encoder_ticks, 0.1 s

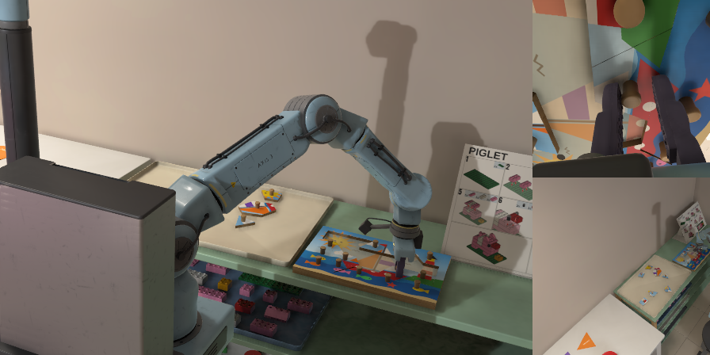R joints 24 61 -21 75 9 56 9, 570 -364 35, 0 -1 -100, -97 -26 0, 23. Torso joints 499. Base. Camera -910 -550 859, 86 31 -39, 37 -93 7
2324,2740,1813,2904,2151,2686,2149,23,499,0,0,2048

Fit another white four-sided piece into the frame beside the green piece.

2323,2740,1811,2899,2147,2694,2150,23,499,0,0,2048
